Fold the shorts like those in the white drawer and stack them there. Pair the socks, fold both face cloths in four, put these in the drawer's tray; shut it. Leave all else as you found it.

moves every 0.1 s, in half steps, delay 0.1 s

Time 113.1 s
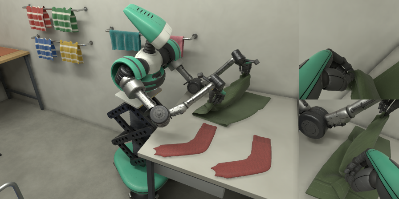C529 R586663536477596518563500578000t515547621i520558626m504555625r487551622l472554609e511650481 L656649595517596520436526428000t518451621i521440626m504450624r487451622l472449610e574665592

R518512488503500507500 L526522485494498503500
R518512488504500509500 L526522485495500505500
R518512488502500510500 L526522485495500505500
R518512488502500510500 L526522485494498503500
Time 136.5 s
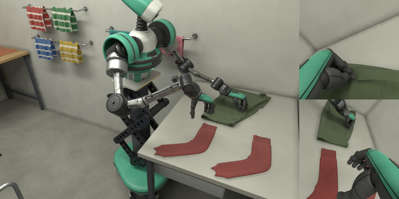C529 R558642478500600500584500554069t515504624i521589625m504589625r487589622l473590609e464629474 L637684542527593476406532515000t513442618i521454624m502452624r487454622l473451609e560647633

L523500514e512490508
L523500514500500498500
L523502516
L523502516500500498500
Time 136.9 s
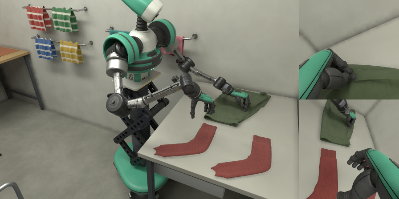C529 R558642478500600500584500554069t515504624i521589625m504589625r487589622l473590609e464629474 L642684545529593476407533515000t513442618i521454624m502452624r487453621l473451609e562645635

L523500516
L522500516500500498500
L519500513
L514500509
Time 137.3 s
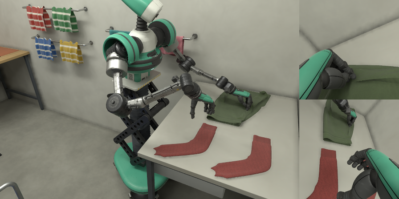C529 R558642478500600500584500554069t515504624i521589625m504589625r487589622l473590609e464629474 L647684548530592476407534515000t513442618i521454624m502452624r487453621l473451609e564644636

L509500506
hold
hold
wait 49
L500490500502502502500
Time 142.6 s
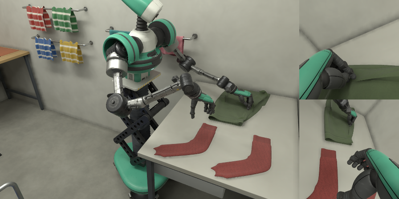C529 R558642478500600500584500554069t515504624i521589625m504589625r487589622l473590609e464629474 L648684549530592476407534515000t513442618i521454624m502452624r487453621l473451609e564644637

L500480500505504503500
L500470500507506507500
L498466502510508510500t508476483
L497466505512510512500t506485491i498513493m502505497r500497500l499498500
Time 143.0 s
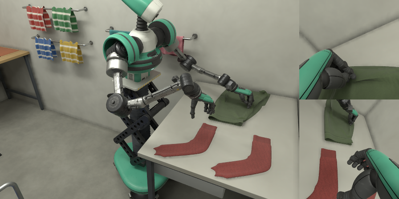C529 R558642478500600500584500554069t515504624i521589625m504589625r487589622l473590609e464629474 L648680549527594478407531519000t513442618i521454624m502452624r487453622l473451609e566642637

L495470507515510515500t504503501i499502498m502500499r500495500l499496500
L494470513516510517500t502521506i500489501m501491501r500489501l499491500
L492472520516512517500t501518507i501493500m500495501r500495500l500495500e529470511
L489474527518512517500t500523507i502488502m500491502r500493500l500494500
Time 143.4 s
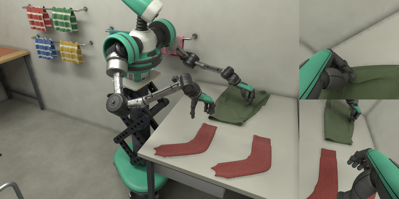C529 R558642478500600500584500554069t515504624i521589625m504589625r487589622l473590609e464629474 L646673552514598487406517529000t514443617i521452622m503450623r487445622l472445609e573636639

L488478531518510517500t500522507i502490503m500493502r500498500
L489484527513508516500t499526506i503486504m499489502r500494500l500493500
L490488520511506512500
L494494511t498526507i503486505
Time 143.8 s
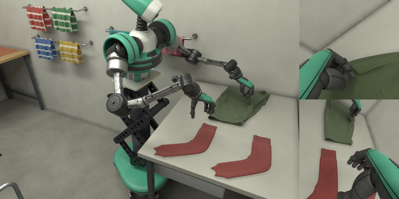C529 R558642478500600500584500554069t515504624i521589625m504589625r487589622l473590609e464629474 L644669557503600497407504536000t514444616i522452622m503448623r487441622l472440609e575632640

L497498505i503487505
Li500497501m501499500
Lt501502500
Lt501500500i498500499m501500500
